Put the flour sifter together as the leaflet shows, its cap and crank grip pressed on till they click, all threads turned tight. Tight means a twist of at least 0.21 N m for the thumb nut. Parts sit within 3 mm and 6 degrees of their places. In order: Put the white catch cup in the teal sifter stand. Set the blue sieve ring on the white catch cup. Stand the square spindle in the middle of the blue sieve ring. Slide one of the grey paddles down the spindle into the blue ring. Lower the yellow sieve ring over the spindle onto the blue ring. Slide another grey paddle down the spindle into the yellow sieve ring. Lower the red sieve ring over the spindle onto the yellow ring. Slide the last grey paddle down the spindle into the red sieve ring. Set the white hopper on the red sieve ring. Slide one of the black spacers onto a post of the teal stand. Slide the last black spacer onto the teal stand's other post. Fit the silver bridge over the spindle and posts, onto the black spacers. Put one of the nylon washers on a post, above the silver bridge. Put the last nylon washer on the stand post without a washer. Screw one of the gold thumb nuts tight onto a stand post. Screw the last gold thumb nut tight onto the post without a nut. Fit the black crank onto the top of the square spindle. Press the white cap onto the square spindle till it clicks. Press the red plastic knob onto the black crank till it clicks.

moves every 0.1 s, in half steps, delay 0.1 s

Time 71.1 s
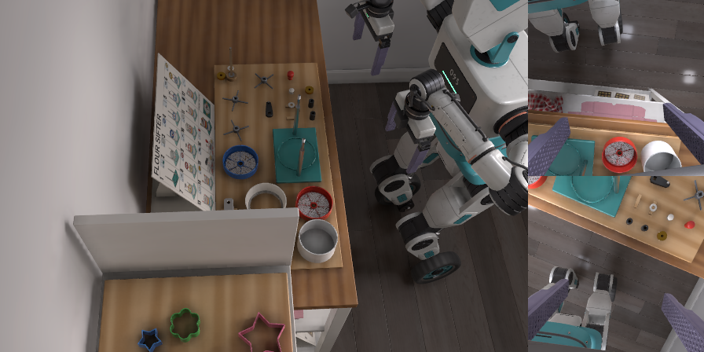C560 R580820535500600500470500595128e590766608 L598828460500600500530500405128e641773400

hold
B505500495
B517500483
B533499467
B546498454
R494502501 L494502501 B552498447
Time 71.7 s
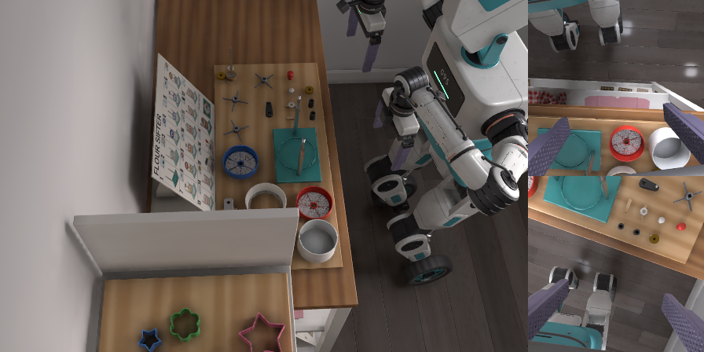C560 R572820538500600500476500597128e588766610 L585828462499600500523500403128e628773399

B553498447
B548498452
B537498463
B521499478
hold
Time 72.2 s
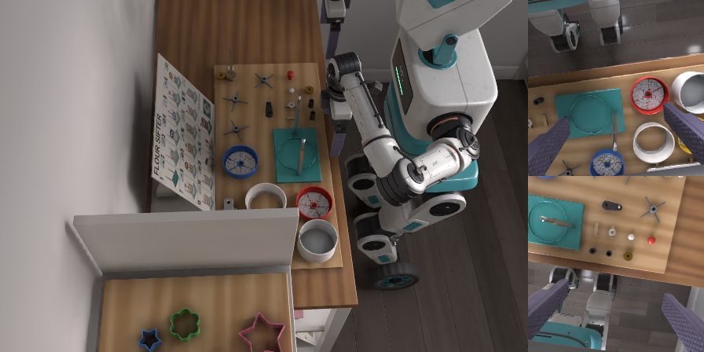C560 R552820550500600500494500600128e580766618 L551828473500600500506500400128e581773404

hold
hold
hold
hold
hold
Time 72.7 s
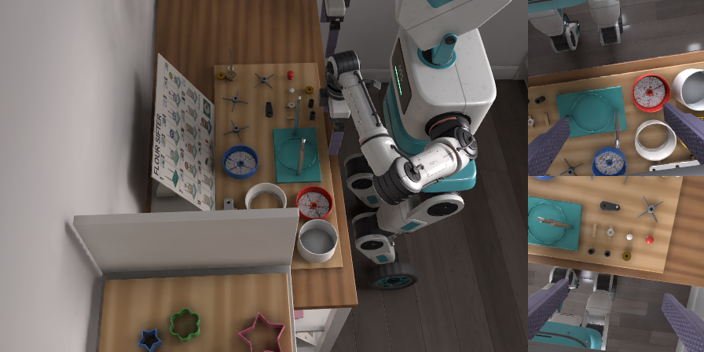C560 R552820551500600500494500600128e580766619 L552828473500600500506500400128e579773404

hold
R486506503500500500460 L499510488500504500500
R471512509500500500460 L498520474500508500500
R451520515500500500460 L496534454500514500500
R432528521500502500460 L494546438500520500500
R420532522500502500460e475518494 L493556426500522500500
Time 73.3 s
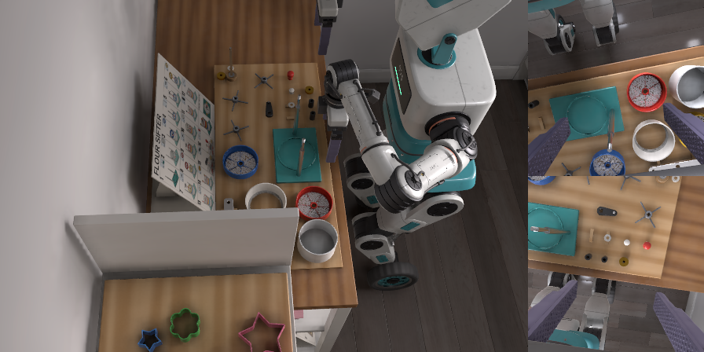C560 R546822552500600500494500600094e578768619 L551832468500600500500500400128e580777400

R414534524500500500460e475516490 L493560422500524500500
R410536525500500502460e473518487 L494562420500526500500
R410536527500502502460 L494562420498526500500
R410536527500502502480 L492560420498524500500
R410536525 L492560420498524500500
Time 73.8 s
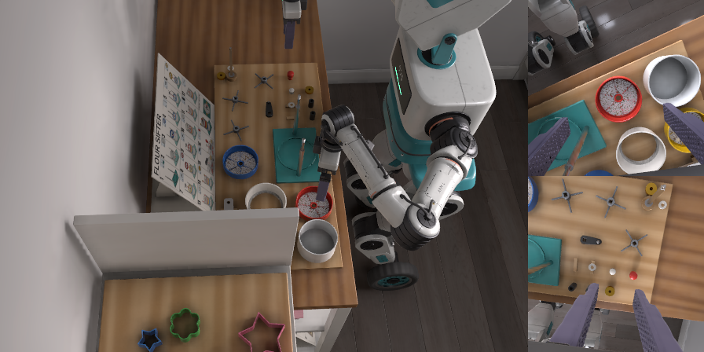C560 R523832559501600499495501600048e570774616 L550849446500600501476501403128e591792385

R410536525 L494560420498526500500
R410534525 L494560420500524500500e552532475
R410534525 L493556426500522500500e548524479
R412534525 L494548434498520502500
R416534524502502502500 L495536452498516502500
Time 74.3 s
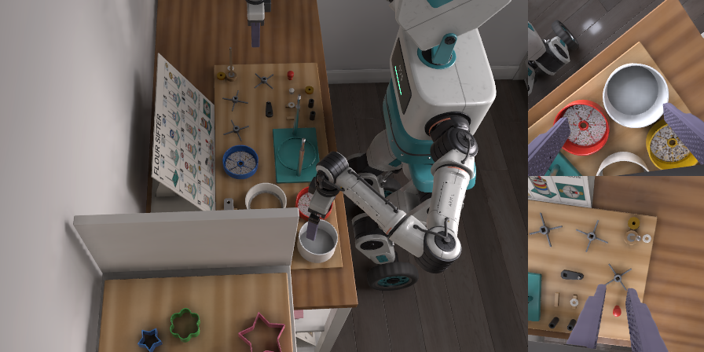C560 R495842567501600499496501600028e557782605 L548867423500600501453501412128e607804376

R426530519 L497522470498510500500
R445520513 L499510486
R467510507500500504500 L500502498500500500500
R484504504
hold
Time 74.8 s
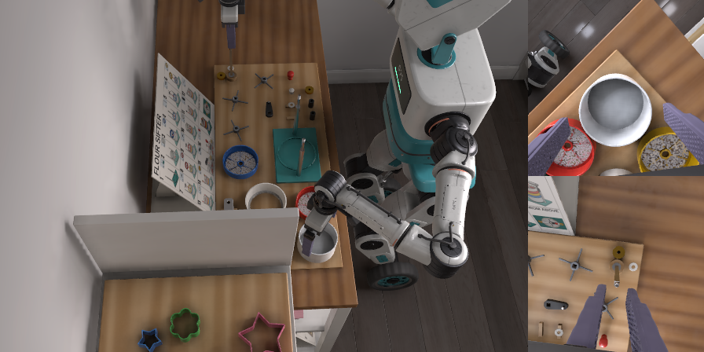C560 R481848571501600500497500600028e551788596 L547871417500600500447500415128e609805375

L500500500
hold
L500502500
L500510500
L500520500
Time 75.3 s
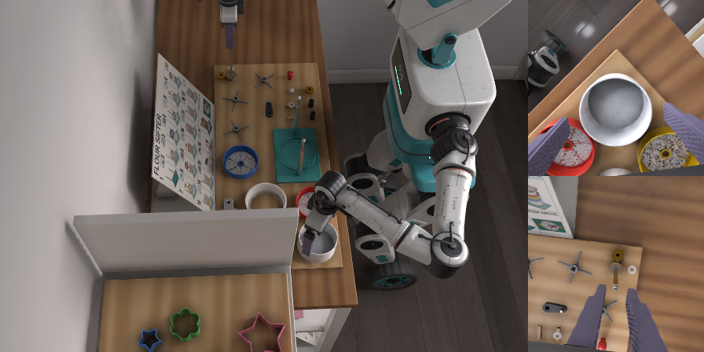C560 R480848571500600500497500600028e551788596 L547871417500600500447500415128e609805375

L500532500
L500538500
L500532500
L500522500500500502460
L500512500500500500460
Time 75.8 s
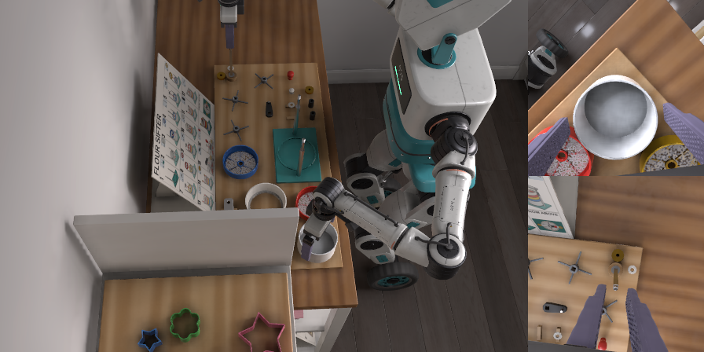C560 R480848571500600500497500600028e551788596 L547880417500600500447500415128e609808375

L500504500500500500460
L500502500500500500460
L500502500500500500490
L500502500500500500490
L500502500500500500490
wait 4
L500486500
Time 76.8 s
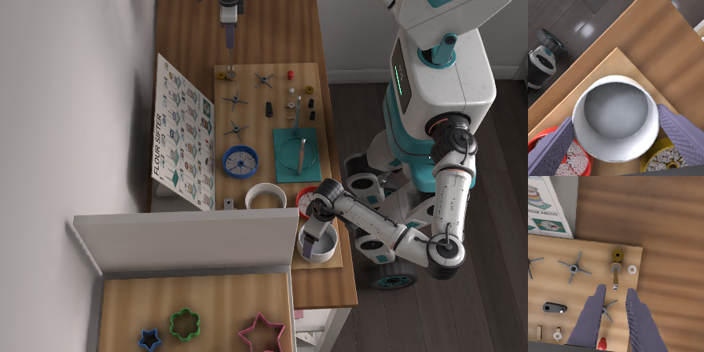C560 R480848571500600500497500600028e551788596 L547880417500600500447500415109e609808375

L500466500
L500438500
L500416500500502500500
L500402500
L500396502500502500500e489468507
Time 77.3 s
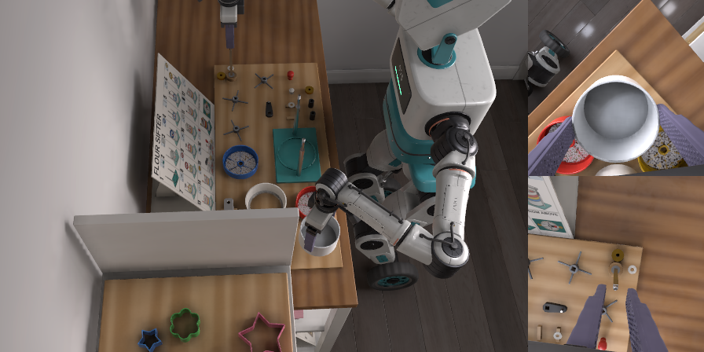C560 R480848571500600500497500600028e551788596 L547865417500600500447500416109e609806375

L498394504500502500500
L499394508
L496400522500502498500
L492406541500504500500
L488422563498504500500e451446533
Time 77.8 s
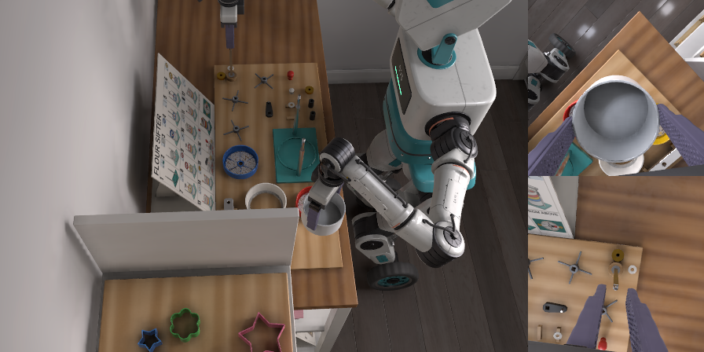C560 R480848571500600500497500600028e551788596 L546836421500600501445500417109e604797378

L486442582
L483464596500502500500
L482482602
L482492604502502500500e443464554
L482496606502504500500e445466560
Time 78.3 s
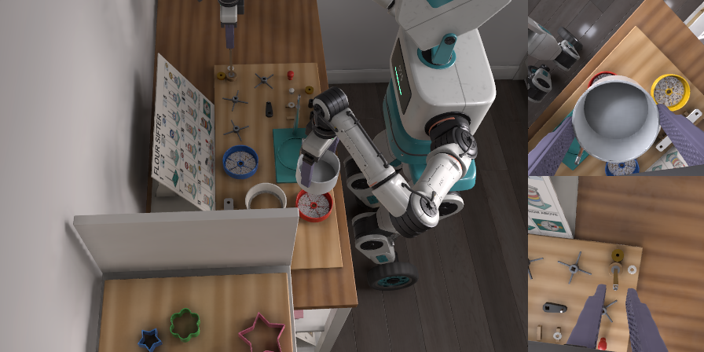C560 R480848571500600500497500600028e551788596 L542825446500600499443499418109e588784390

L482496606e446472563
L482496604e448474569
L482496604502502502500e451474575
L482498604e455478579
L484498600502502500500e461482578
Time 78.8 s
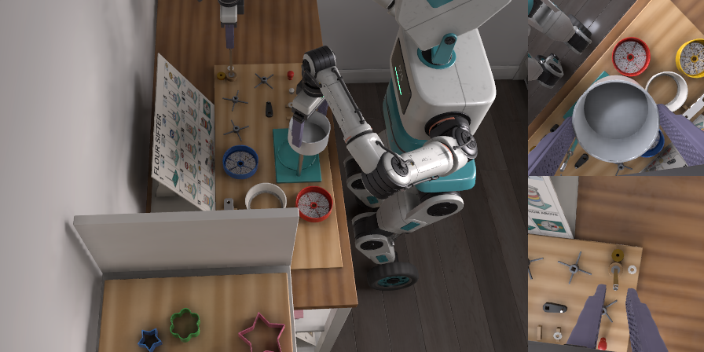C560 R480848571500600500497500600028e551788596 L537823475500600500441500419109e573775409

L486496588500502500500
L488496565500502502500
L492498541
L496500518
hold
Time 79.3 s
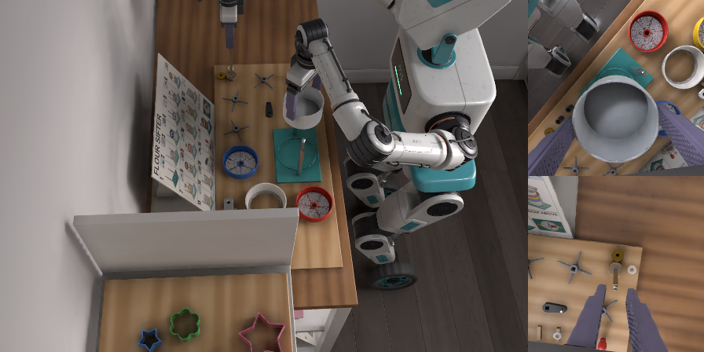C560 R480848571500600500497500600028e551788596 L534823493500600500440500420109e565772427

hold
hold
hold
L500516500
L500538500
L500562498
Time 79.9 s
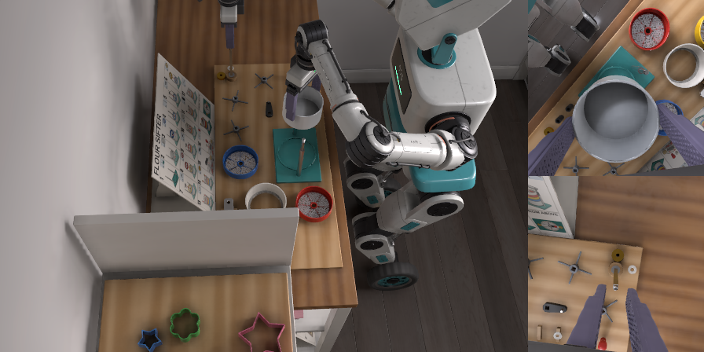C560 R480848571500600500497500600028e551788596 L534826494499600500440500420109e565772427

L500582500e489530487
L500594500e489534487
L500596500e485540489
L500596500e485542491
L500596500e485542493
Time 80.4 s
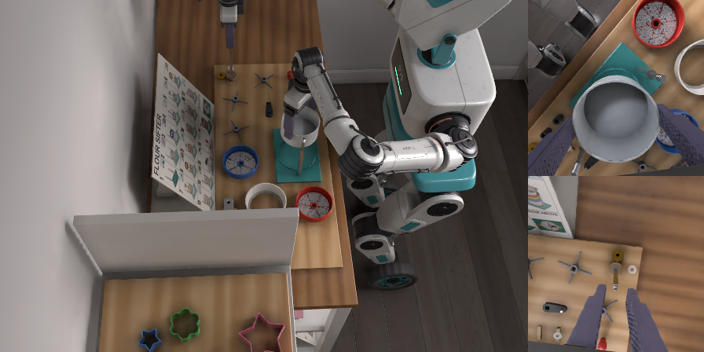C560 R480848571500600500497500600028e551788596 L534850493500600500440500420109e561782424

L500594500e485542495
L500590500e488540497
L502572500e490534501
L502550500e494522501
L500532500
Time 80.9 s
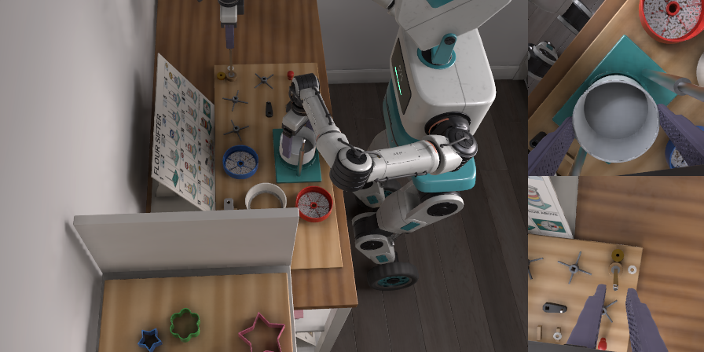C560 R480849571500600500497500600028e551788596 L534873493500600500440500420109e558793423

L500520500
hold
L500502500
hold
hold
L500500500500500500511
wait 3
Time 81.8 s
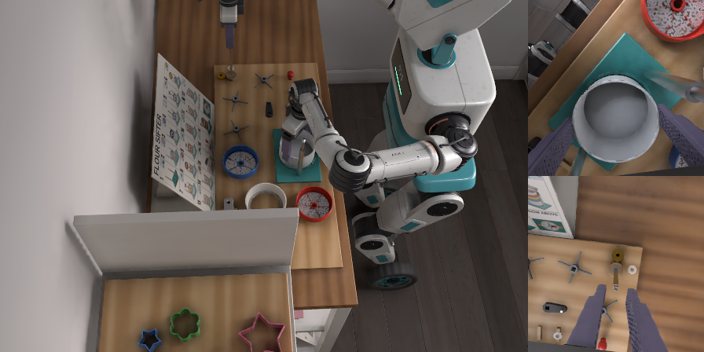C560 R480848571500600500497500600028e551788596 L534877493500600500440500420109e557795423

hold
hold
L500492500
L500478500
L498460498500500500508
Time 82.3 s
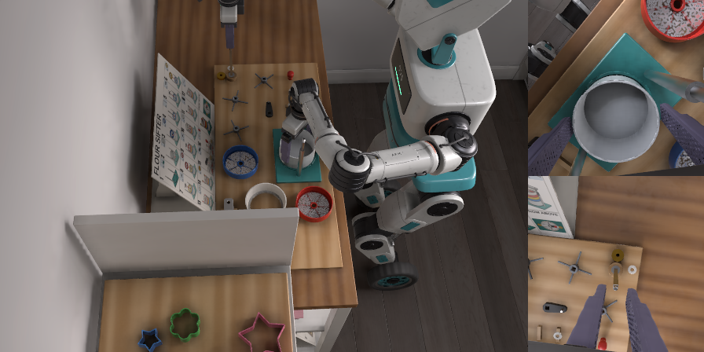C560 R480848571500600500497500600028e551788596 L534876494500600500440500420120e557795423

L496442498
L489444491
L474462480
L453488466e505496489
L431506454
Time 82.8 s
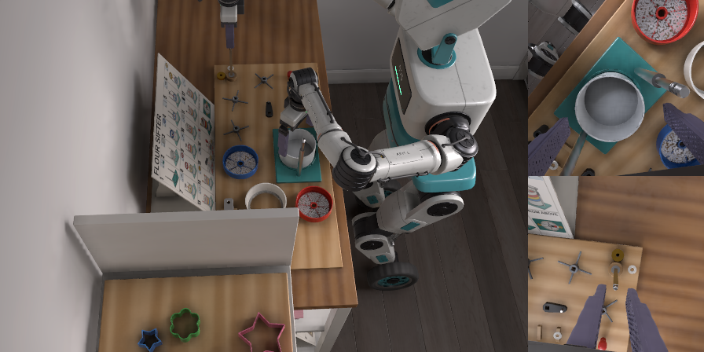C560 R480848571500600500497500600028e551788596 L531864491500600500440500420128e559790422

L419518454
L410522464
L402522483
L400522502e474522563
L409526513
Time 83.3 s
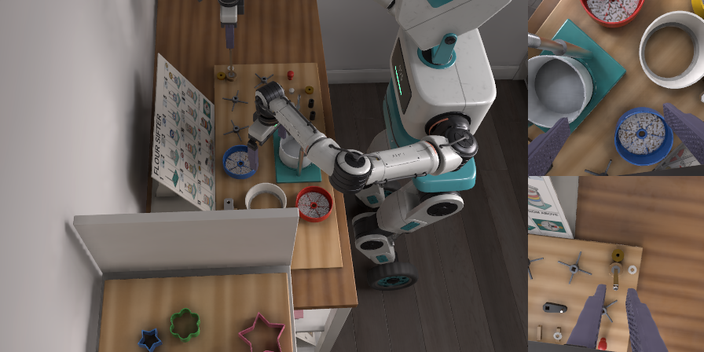C560 R480848571500600500497500600028e551788596 L506868481501600501440501420128e555797428

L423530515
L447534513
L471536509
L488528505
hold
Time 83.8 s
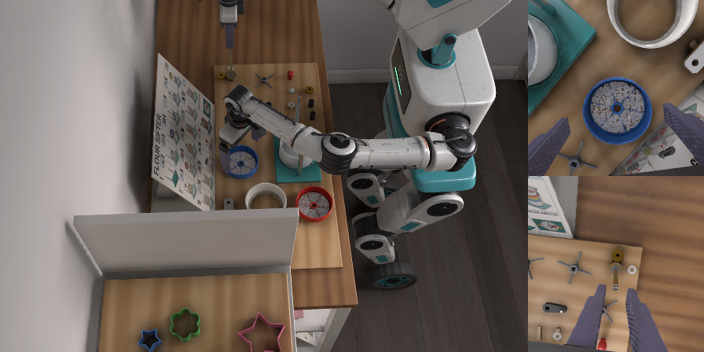C560 R480848571500600500497500600028e551788596 L491876484501600500440501420128e551803441

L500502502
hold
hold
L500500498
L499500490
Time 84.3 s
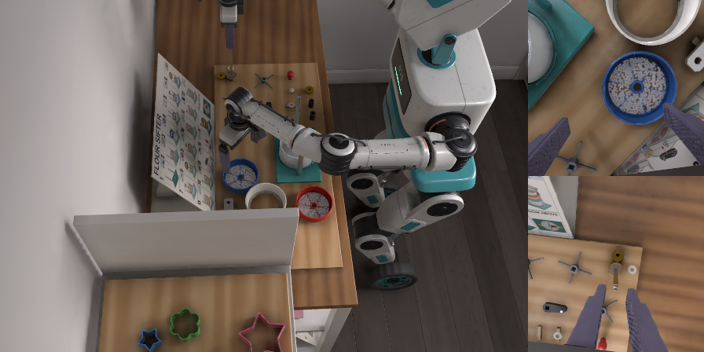C560 R480848571500600500497500600028e551788596 L491878484500600500440500420128e551804441

L500500478
L500500462
L499500452
L500500456e509494467
L501500470e506492479
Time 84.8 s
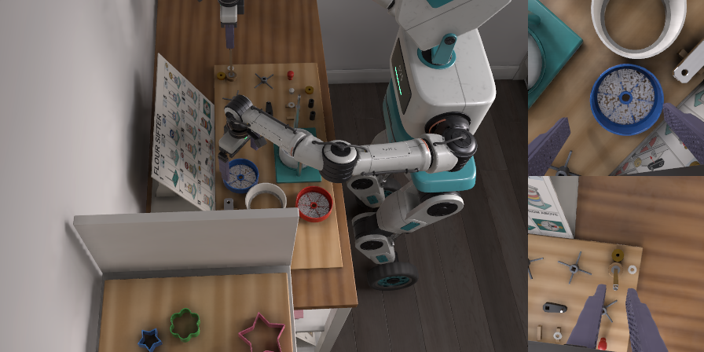C560 R480848571500600500497500600028e551788596 L490878476500600500440500420128e552804434

L501498486
hold
hold
L500512498
L502522496
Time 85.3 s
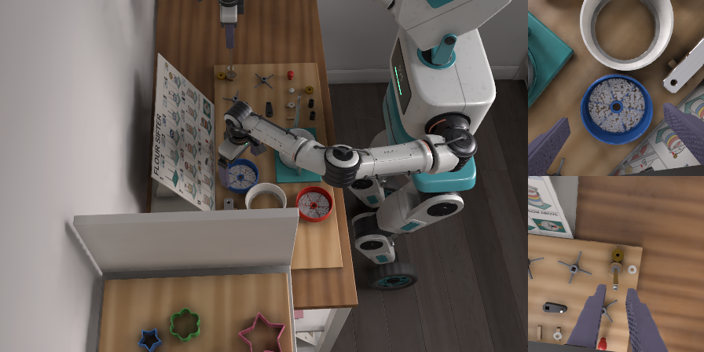C560 R480848571500600500497500600028e551788596 L491878472500600500440500420128e553803431

L502534496
L500538500
L500534500
L500522500500500500460
L500512500500500500460
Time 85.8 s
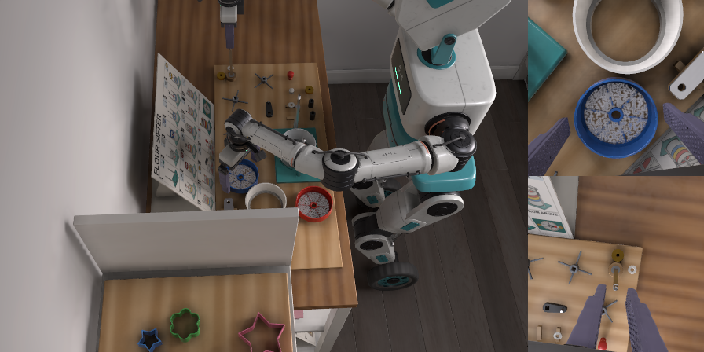C560 R480848571500600500497500600028e551788596 L491887472500600500440500420128e553808431

L500506500500500500460
hold
L500500500500500500460
L500500500500500500490
L500500500500500502490
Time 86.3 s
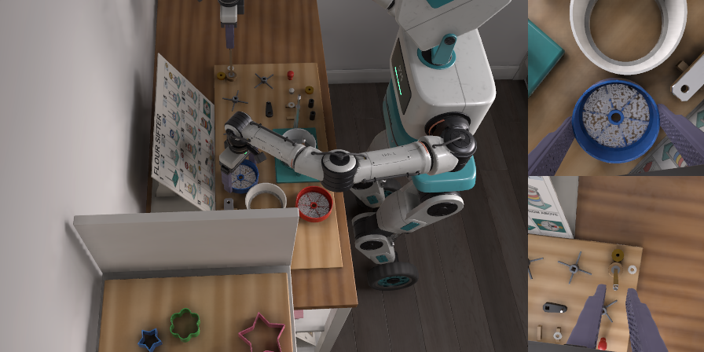C560 R480848571500600500497500600028e551788596 L491888472500600500440500420108e553809431

L500500500500500502490
L500500500500500500500
hold
hold
hold
L500486500
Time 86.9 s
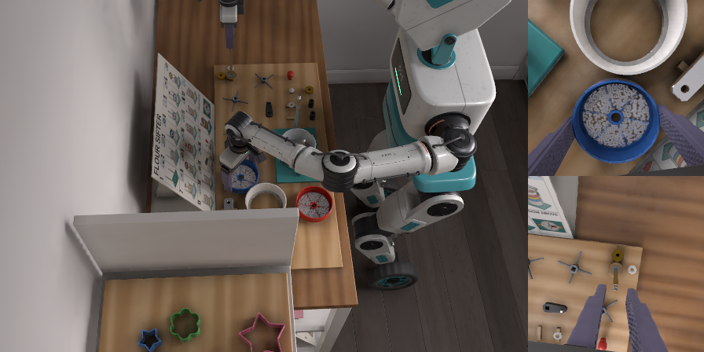C560 R480848571500600500497500600028e551788596 L491888472500600500440500420108e553809431

L500468500
L500442500
L500424502e504456502
L507414509
L518416520
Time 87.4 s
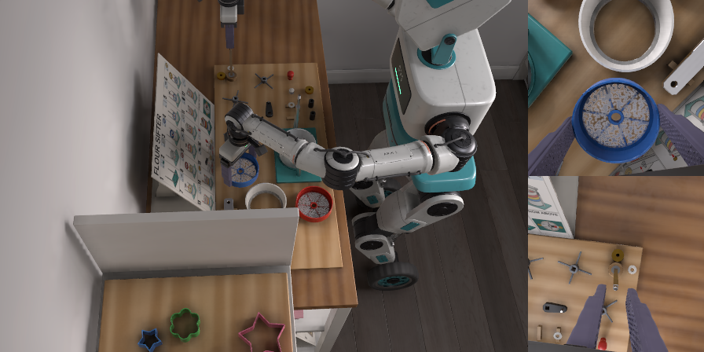C560 R480848571500600500497500600028e551788596 L491876472499600500440500420108e554802430

L534426537
L547436554
L558440559
L562440556e511458507
L567440548e514456501
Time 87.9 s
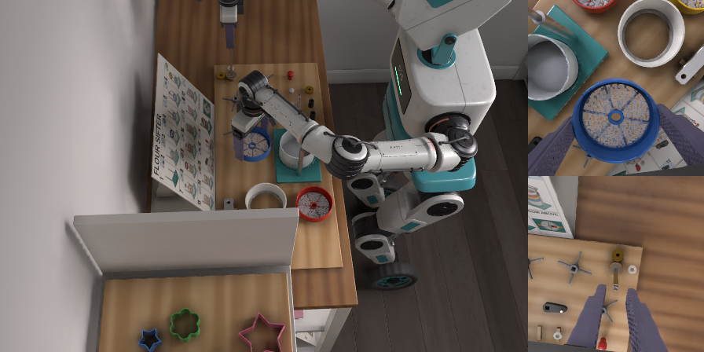C560 R480849571500600500497500600028e551788596 L503855485499600500440499420108e556789431

L572440537e516460494
L577438525e519462486
L580440516e522464480
L577444509e522466480
L571450505e521470484
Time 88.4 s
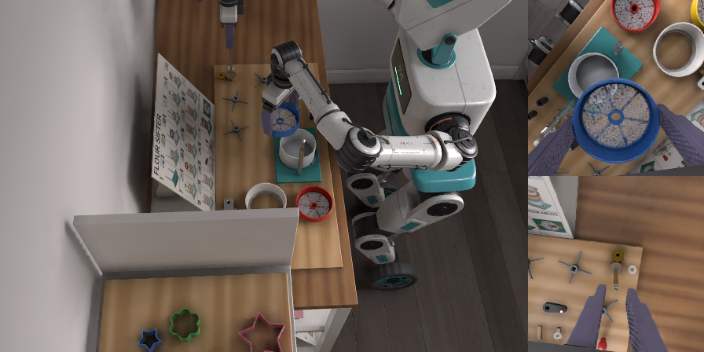C560 R480848571500600500497500600028e551788596 L521839492499600500440499420108e561780428

L555462503e517478488
L534476503e510486495
L516488500e504494498
Le502498500
L500500500
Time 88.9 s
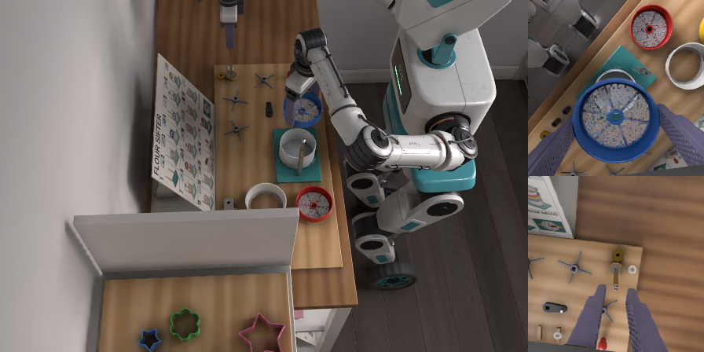C560 R480848571500600500497500600028e551788596 L534830493499600500440500420108e564774425

hold
R500500500 L500502500
R500512500500498500500 L500516500
R500526498500494500500e500502504 L498534500
R500540500 L498560500
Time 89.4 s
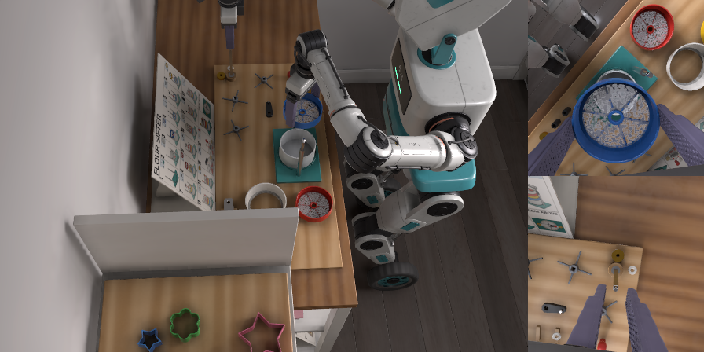C560 R480850571500600500495500600028e551788596 L534833493500600500440500420108e564775425

R500550502500498500500 L500580500
R500556502 L500590500
R500550500 L500592500e487536493
R500538500 L500590500e488534497
R500524500500500500472 L500582500e488536497
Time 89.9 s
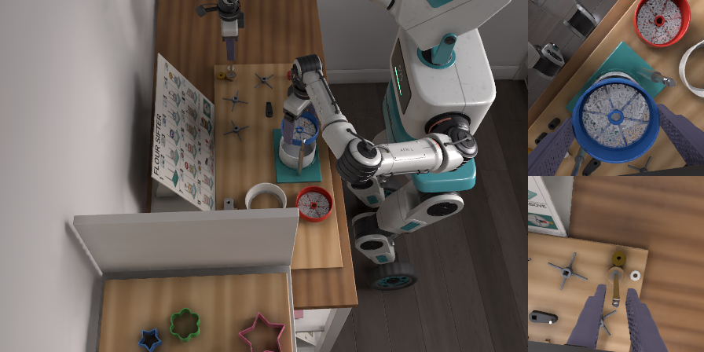C560 R481864571500600500494500600028e551793598 L534856493500600500440500420108e561784423

R500514500 L500564500e490528501
L500544500
R500500500 L500528500
L500518500
L500510500
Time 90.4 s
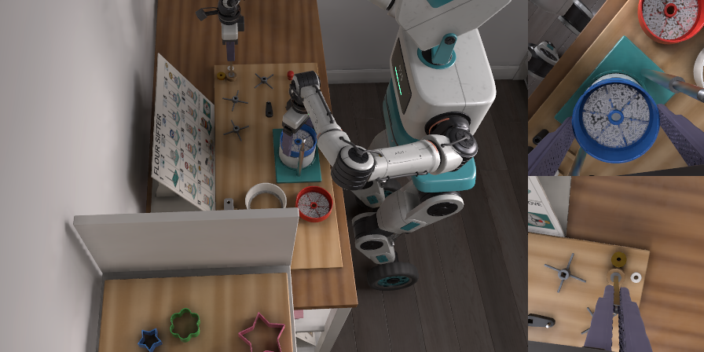C560 R480866571500600500494500600008e550794598 L534870493500600500440500420108e558791423

R500500500
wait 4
L500500500500500500512
hold
hold
hold
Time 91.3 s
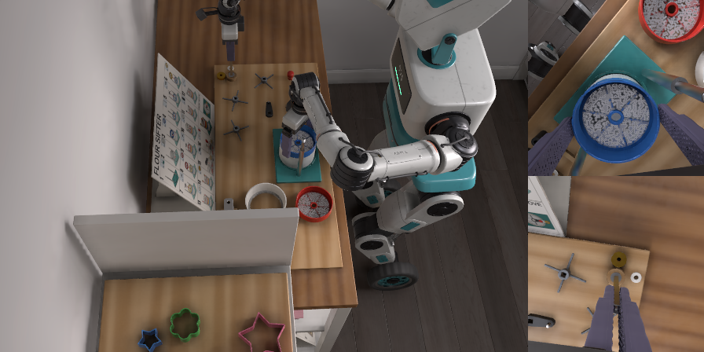C560 R480866571500600500494500600007e550794598 L534871493500600500440500420121e558792423

R500492500 L500492500
R500478500 L500478500
R502458498 L500458498500500500508
R505442491 L502440496
R516442476 L502442484
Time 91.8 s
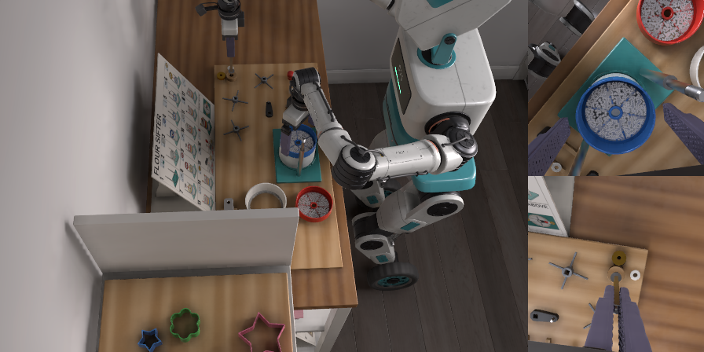C560 R481860571500600500494500600007e551792598 L534864493500600500440500420128e559790423

R530456455 L507466465
R544468435 L511492443e527494449
R553474425 L516512420e537504430
R556476418 L517522404e546514419
R556476416 L516526400
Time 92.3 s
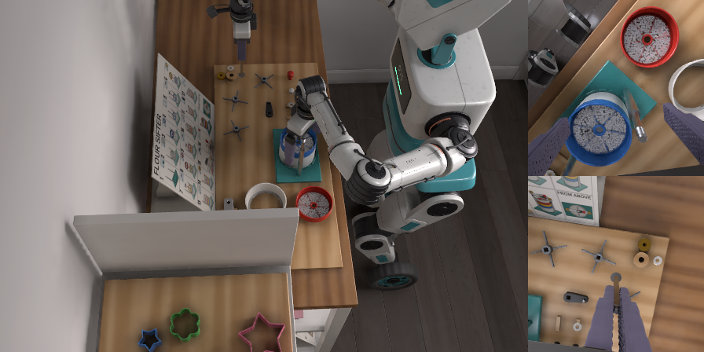C560 R491849556500600501494499600007e553785598 L537859478500600501440500420128e566787411

R558476416e506470479 L510526399
R558478418e506470475 L502526399
R556478418e503474470 L490528398
R556478418 L476528402
R556478418 L465528405
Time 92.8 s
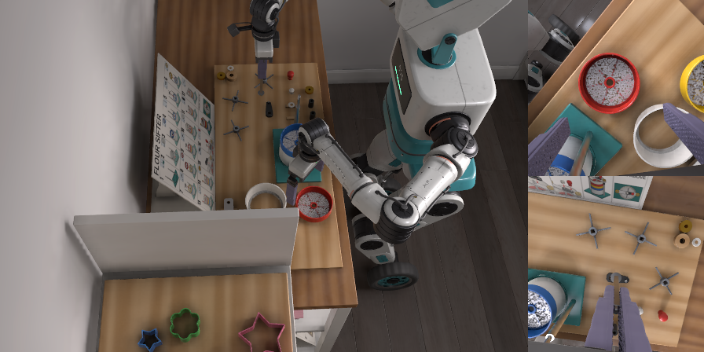C560 R507843532500600500494500600007e554777592 L537867450500600501440501420128e581794391

R556476416 L453526410
R556476416 L444526417
R556478418 L436526422
R557478420498502500500e509474447 L433524426e487506507
R557476420e513474443 L435522432
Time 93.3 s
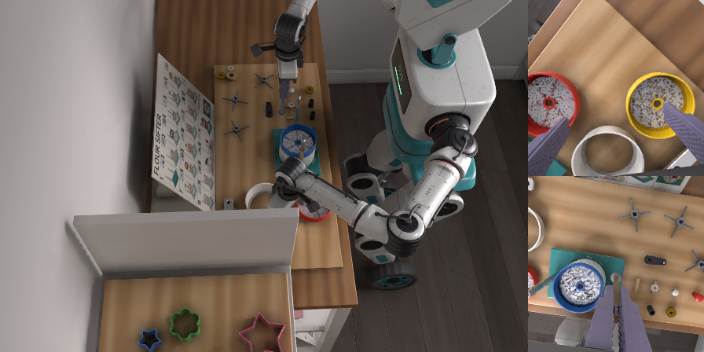C560 R523837509500600501494499600007e555772579 L522874426501600501440501420128e586801386

R549484427e509484445 L448518445
R539498442 L464512463
R526512461 L478506482
R514524481
R505522493
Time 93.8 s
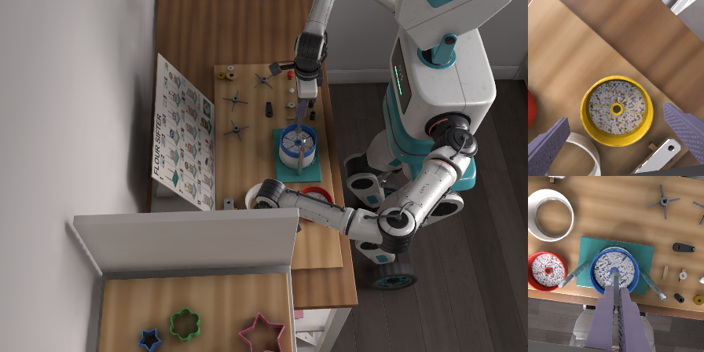C560 R534837494500600500495500600007e556768565 L512878415501600500440501420128e582802389

R502512498 L498498500
hold
hold
L500500500
R498506502
R500518502
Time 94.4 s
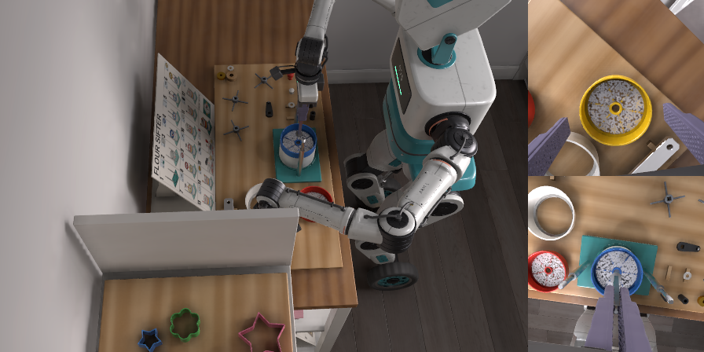C560 R534839493500600500495500600007e556769565 L512878415500600500440500420128e582802389

R500530500
R500538500
R500536500
R500526500
R500518500
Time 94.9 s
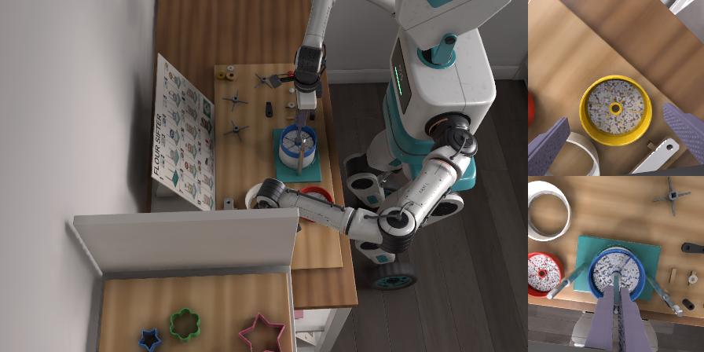C560 R534847493500600500495500600007e554772566 L512878415500600500440500420128e582802389

R500516500
R500512500
hold
hold
R500502500500500500511
hold
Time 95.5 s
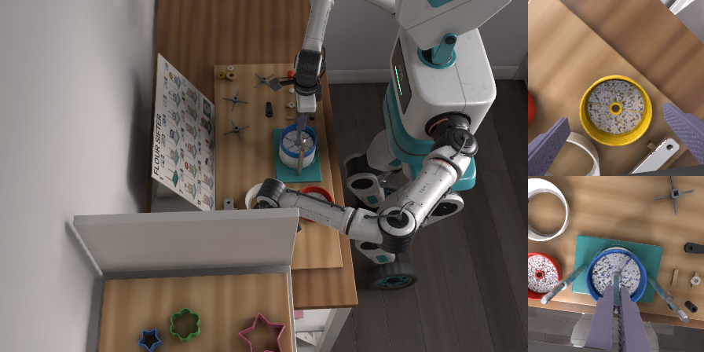C560 R534850493500600500495500600007e553773566 L512878415500600500440500420128e582802389

hold
hold
R500492500
R500478500e510486497
R500456500
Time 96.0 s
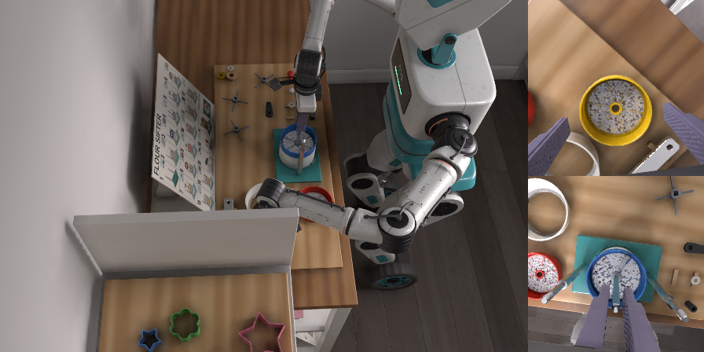C560 R534849493500600500495500600018e553773566 L512878415500600500440500420128e582802389

R502432498
R500424500500500500523
R496432502502502500500
R488458505502504500500
R477490510500506500500
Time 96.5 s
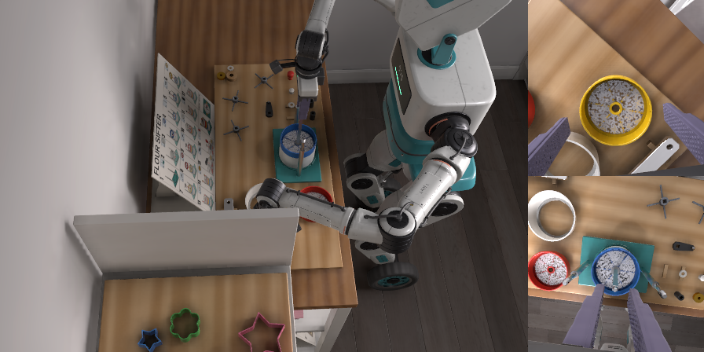C560 R533831494500600500496500600041e558767565 L512878415500600500440500420128e582802389

R462522520500506500500
R446548525500508500500
R438564528500508500500e479530512
R435570532500508500500e479534512
R433570533500510500500e479540510
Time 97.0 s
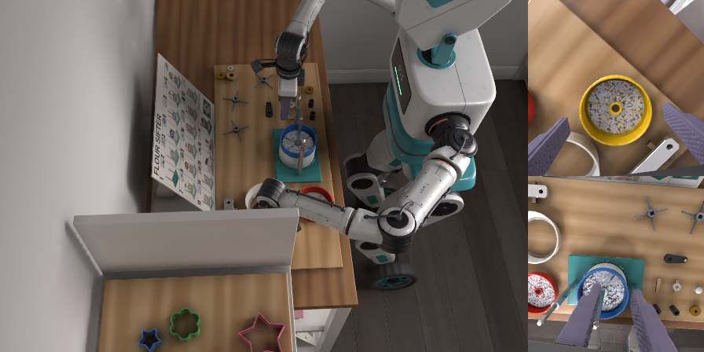C560 R521842500500600500502500600041e554772567 L512878415500600500440500420128e582802389

R431572533500510502500e478544506
R431572533500510502500e480544504
R433570533500510502500
R431570533500508502500
R433570533500508500500
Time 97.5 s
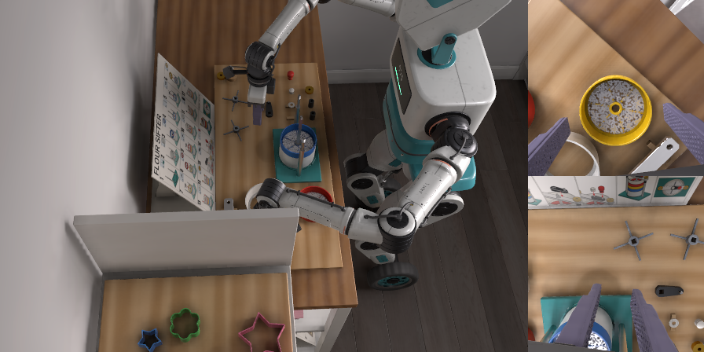C560 R500864510500600500513500599041e547788567 L512878415500600500440500420128e582802389

R435568530500508502500
R440566528500508502500
R454558521500508502500
R475546510
R490528503500502502500
